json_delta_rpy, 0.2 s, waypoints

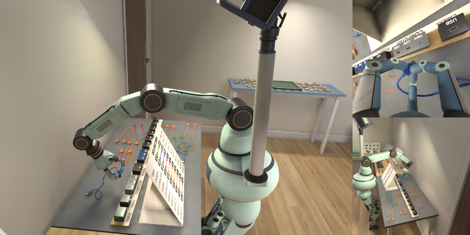R 510 80 80, -53 -19 -83, 65 54 -54, 9, tips 0 -17 133, 5 3 128, -10 11 133. Base. Camera 180 1069 843, 7 -91 -41, -100 -9 4

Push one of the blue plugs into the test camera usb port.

{"arm": {"position": {"x": -8.1, "y": -1.5, "z": 4.2}, "rotation": {"roll": -7.7, "pitch": -1.4, "yaw": -15.1}, "grip": 0.00, "thumb": {"thumb_x": 0.0, "thumb_y": 6.9, "thumb_z": -3.1}, "index": {"index_x": -1.2, "index_y": -0.6, "index_z": 0.0}, "middle": {"middle_x": 6.8, "middle_y": -9.1, "middle_z": -5.0}}, "base": {"forward": -0.1, "left": 0.0, "turn_left": 0.0}}
